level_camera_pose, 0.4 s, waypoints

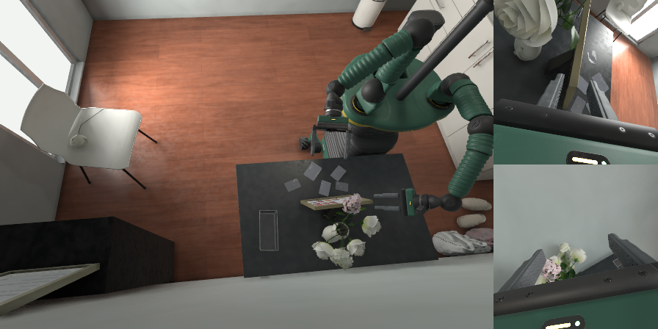R 340 880 404, -13 25 -96, -97 18 18, 110. L 632 1131 284, -75 64 16, -11 -37 92, 42. Base. Camera 2105, 3 93 38, 100 -3 0
R585720351487525404403518518110 L658783321425564516489463592042 B500500500

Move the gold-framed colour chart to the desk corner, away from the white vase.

R585720351487524404403518518110 L644795324424563515488464592042
